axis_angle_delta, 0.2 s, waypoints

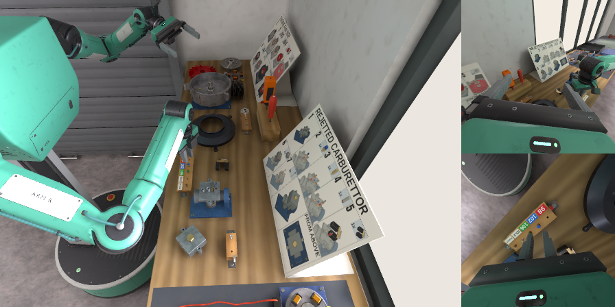R 496 53 75, -1 0 -100, 46 89 0, 20. L 475 350 360, 80 -55 -23, -59 -77 -22, 110. Base. Camera 694 -529 764, -4 66 -75, 100 6 0

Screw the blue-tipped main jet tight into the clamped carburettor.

right position: 0.0 0.1 -0.2; rotation: -0.36 -0.87 0.35 0.9
left position: 0.0 0.0 0.0; rotation: 0.20 -0.96 -0.17 0.1
base: 0.0 0.0 0.0
